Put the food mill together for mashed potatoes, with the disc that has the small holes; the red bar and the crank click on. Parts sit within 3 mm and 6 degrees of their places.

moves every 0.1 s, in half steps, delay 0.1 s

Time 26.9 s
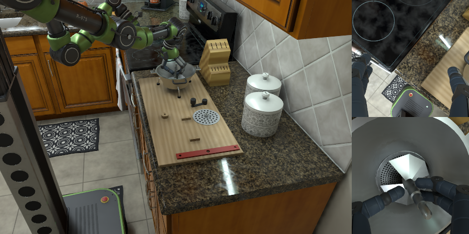C536 R502662569527596494587473458019t500482629i512517630m488518631e450586497 L455638616528591531574500432126t500575645i512426647m488426647e379626549

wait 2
R498474496504500498500t500491500i500509500m500509500
R497446495509500495500t500489500i500510500m500510500
R498412492514502492500i500509500
R499388485519506490500
R503374471522510490500
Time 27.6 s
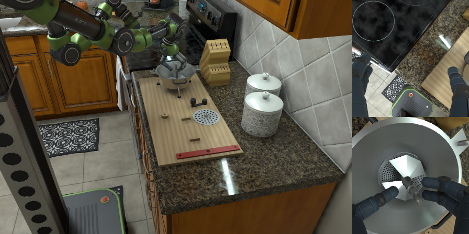C536 R502650569530595500585473455039t500471630i512527630m488527631e447594492 L455638616528591531574500432126t500575645i512426647m488426647e379626549

R505374454525514491500
R510382434524516494500
R516396416524516494500
R520412398524516494500
R525428387522518495500
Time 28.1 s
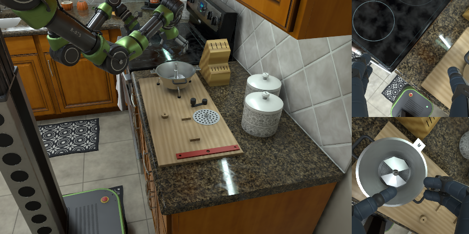C536 R504628558536593512579477443040t500471630i512528630m488527631e444605479 L455638616528591531574500432126t500575645i512426647m488426647e379626549

R527444377520518496500
R529456371518518495500
R528470369518518495500
R528482367516518496500
R528492367515520499500
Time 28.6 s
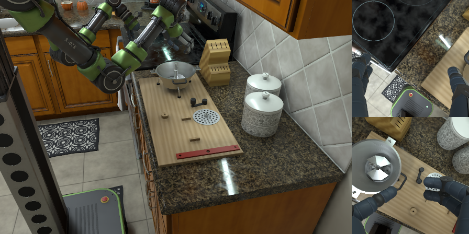C536 R511618530542588522569485429040t500471630i512528630m488527631e442614463 L455638616528591531574500432126t500575645i512426647m488426647e379626550

R530500366512520501500
R531508368510520502500
R531516368508520502500
R530524370508520502500
R530530370506520503500
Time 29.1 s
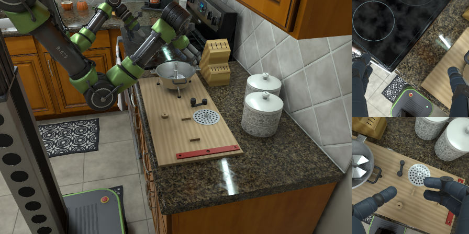C536 R518620502544587523558492419040t500471630i512528630m488527631e438619449 L455638616528591531574500432126t500575645i512426647m488426647e379626550

R529536373504518507500
R529542376504518512500
R528552378501520515500
R528558383501520518500
R528566387499520523500
